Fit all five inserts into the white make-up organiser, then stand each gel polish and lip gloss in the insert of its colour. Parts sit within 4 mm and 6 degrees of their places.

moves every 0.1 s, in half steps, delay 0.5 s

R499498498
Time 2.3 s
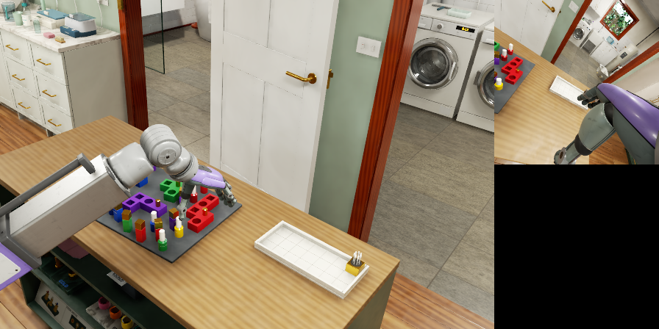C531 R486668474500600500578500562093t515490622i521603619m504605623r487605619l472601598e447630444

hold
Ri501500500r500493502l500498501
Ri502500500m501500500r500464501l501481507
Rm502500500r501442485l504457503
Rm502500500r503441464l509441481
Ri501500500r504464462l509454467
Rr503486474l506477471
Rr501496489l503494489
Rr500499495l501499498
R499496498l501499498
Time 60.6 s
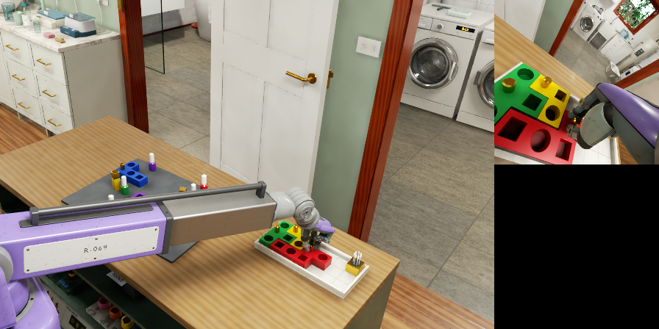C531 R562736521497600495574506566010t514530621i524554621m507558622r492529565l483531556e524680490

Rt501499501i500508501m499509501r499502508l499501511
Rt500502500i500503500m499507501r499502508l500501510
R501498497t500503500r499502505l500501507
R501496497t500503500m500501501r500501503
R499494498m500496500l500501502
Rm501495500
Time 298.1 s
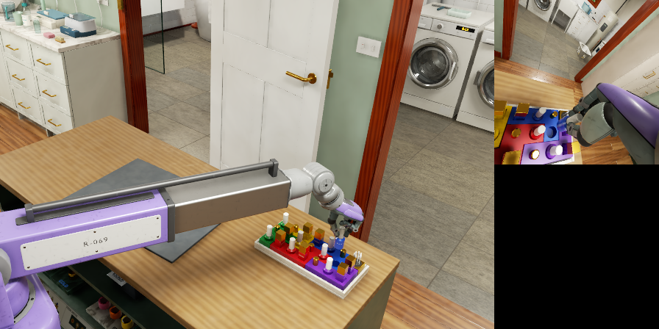C531 R578710508499600500595501532008t516535622i524557622m506558622r492529564l483531556e531659484

R497498499
hold
R496498498
hold
Rt501511496i499496499
hold
R499504498502500499500
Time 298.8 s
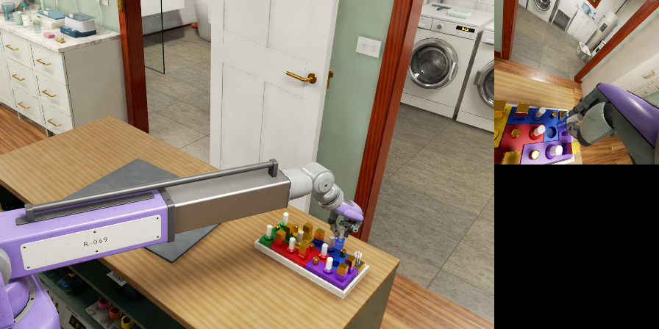C531 R578711508500600500595500532008t516535622i524557622m506558622r492529564l483531556e531659484

R498514494502500496500
R497532492
R497552495
R499558498
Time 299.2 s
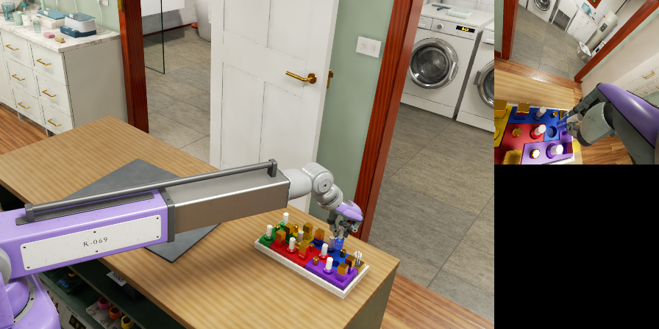C531 R578711508500600500595500532008t515535622i524557622m506558622r492529564l483531556e530659484

R499552498
R499540498
R499534498
R499528498
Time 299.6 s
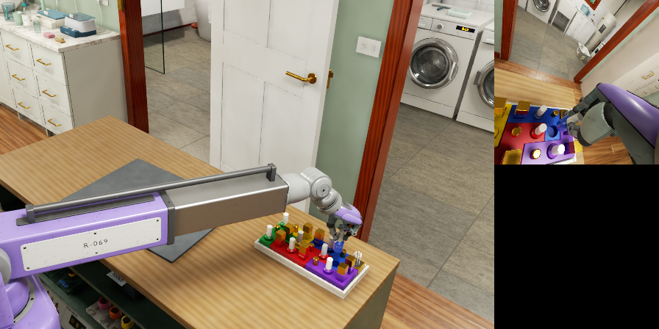C531 R578716507501600501595499532008t515535622i524558622m506558623r492529564l483531556e530666483

R499524498
R499514498
hold
R499500498
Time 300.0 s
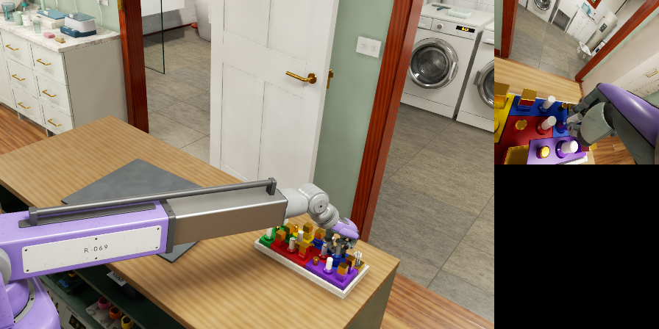C531 R578727507501600501595499532008t515535622i524558622m506558623r492529564l483531556e530674483

hold
hold
Rt501507498i499497499
Rt500502500i500499500m500499500r500500499
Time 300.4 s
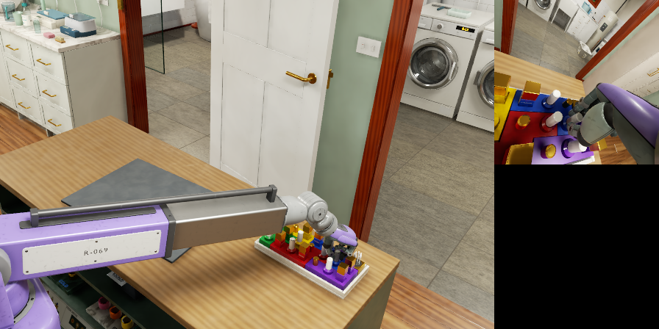C531 R578731507501600501595499532008t515535622i524558622m506558623r492529564l483531556e530678483

Rt500499500i500501500m500501500r500500501l501500500
Rr499500500l500500499
Rt500499499i500501500m500501499r500500499l499500500
Ri500501500m500501500r500500499l500500501
Rt500497500i500503501m500504500l500500501
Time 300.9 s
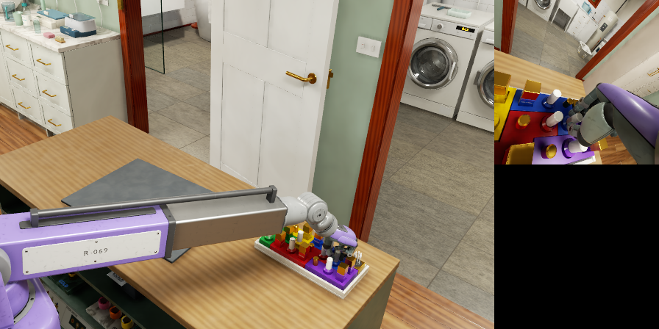C531 R578731507501600501595499532008t515535622i524558622m506558623r492529564l483531556e530678483

Rt500494501i500509501m500507501r500500503l501500504
Rm500506500r500499505l500500505
Rt500498500i499504500r499502509l500500509
Rl500500505
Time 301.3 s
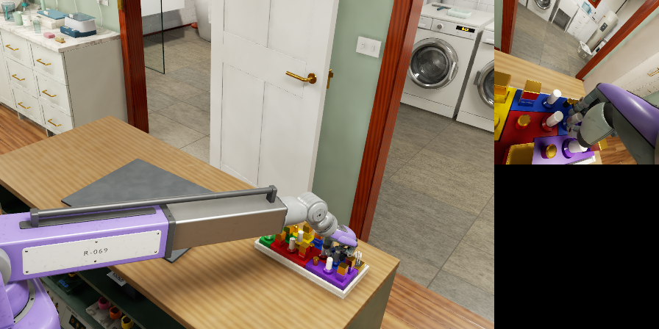C531 R578732507501600501595499532012t515533621i524559622m506560622r492529564l482531556e530678483

Rr500501504l500501507
R499496498r500501503l500501506
R499486498r500501503l500501505
R498472497
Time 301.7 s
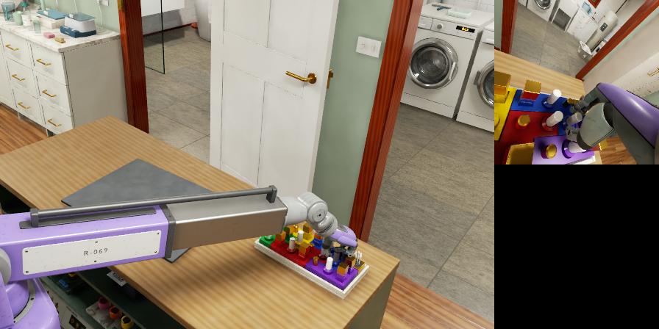C531 R578732507501600501595499532024t515528622i524567623m506566623r492528570l483531562e530678483

R498450497l500501502
R499434498
R499430498
R499432498
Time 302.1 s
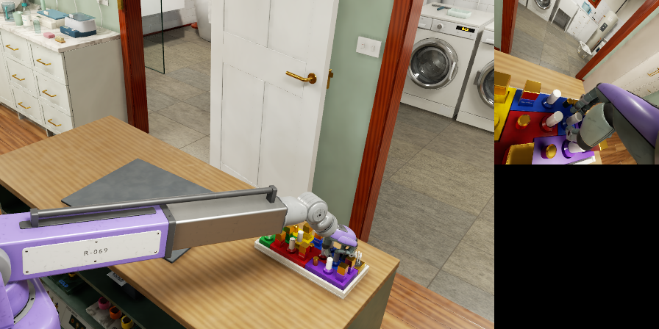C531 R578731507501600501595499532024t515528622i523567623m506567623r492531577l482531569e530677483

R499450498
R499468498
R499484498
hold
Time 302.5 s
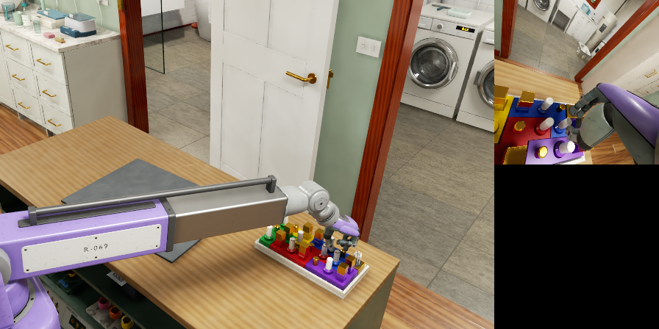C531 R578719507501600501595498532024t515528622i523567623m506567623r491531578l482532570e530667483

hold
hold
R486496504t500496500i500504500m500504500
R472494512t500492500i500507500m500508500
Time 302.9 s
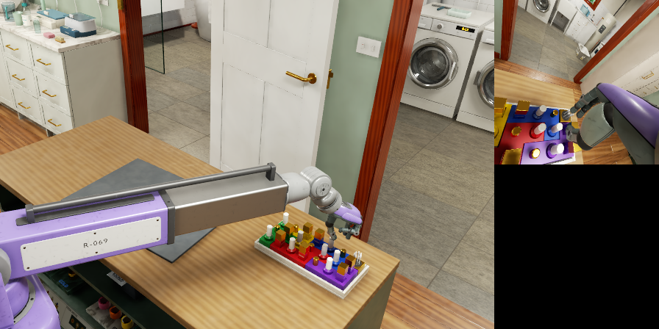C531 R578712507501600501595499532024t515528622i523567623m506567623r491531578l482532570e529661483

R448490523t500490500i500510500m500510500
R429486530t500489500i500511500m500511500
R415484538t500489500i500511500m500511500
R409484544t500489500i500511500m500511500
R405484544t500491500i500508500m500509500
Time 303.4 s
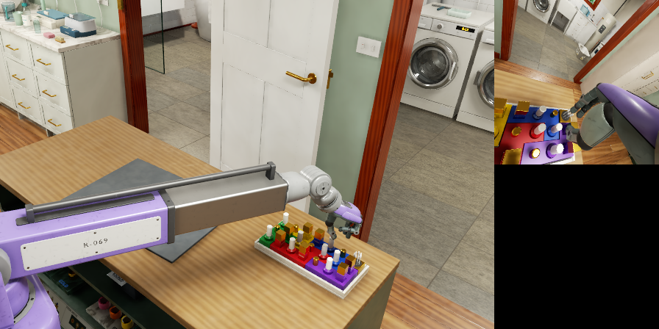C531 R576711508501600501595499532028t515526622i523569623m506569623r491531578l482532570e527660484

R402484544t500494500
R405484544i500502500
R406482543
R405482544
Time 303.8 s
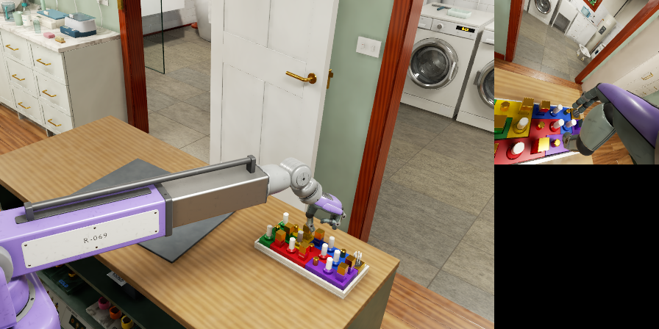C531 R561709515502600501595498532055t515513622i523583623m506583623r491531578l482532570e512658490

R405484544
R405484544
R403484543499500503500
R406484543
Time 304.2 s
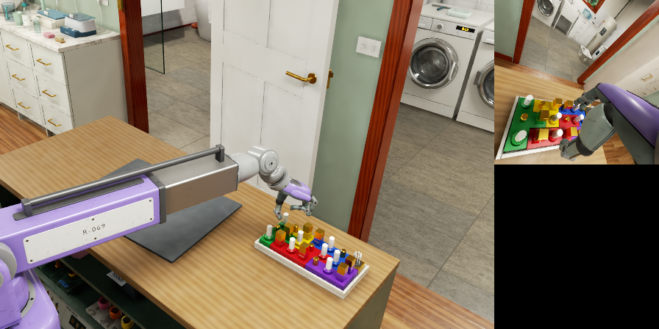C531 R541706525502600501595498532069t515505622i524590623m506590623r491531578l482532570e493655497

R406484543
R406482543
R406482543
R405484544
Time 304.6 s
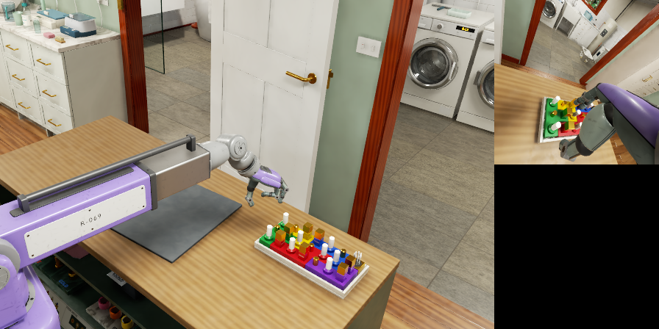C531 R521703535502600500595498532070t515505622i524590623m506590623r491531578l482532570e475653504

R406484543
R415486538
R427488532
R448490523
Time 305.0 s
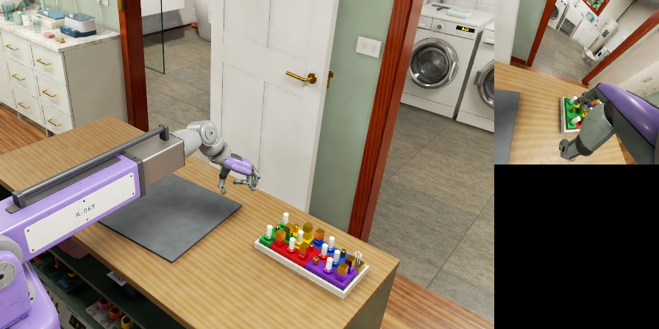C531 R501700544501600500595499532070t515505622i524590623m506590623r491531578l482532570e459650512

R468492514
R486496504
hold
R501498497
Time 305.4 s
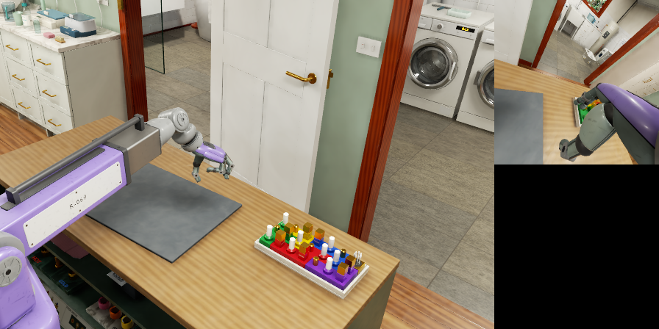C531 R482697553501600500595499532070t515505622i524590623m506590623r491531578l482532570e444648519

hold
hold
hold
hold
